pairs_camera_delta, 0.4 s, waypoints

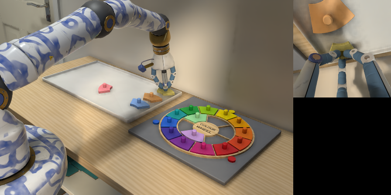R 71 -44 1243, 12 82 56, -5 -56 83, 9, tips 0 -12 146, 11 6 146, -11 7 146. Base. Camera 543, 3 -90 -44

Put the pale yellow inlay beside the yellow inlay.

position x=+14 y=-30 z=-36 rotation rx=+0.2 ry=-0.6 rz=-0.6 grip=-9 thumb thumb_x=+0 thumb_y=+7 thumb_z=-3 index index_x=-6 index_y=-3 index_z=-3 middle middle_x=+7 middle_y=-4 middle_z=-4 | base forward=+0 left=+0 turn_left=+0.0
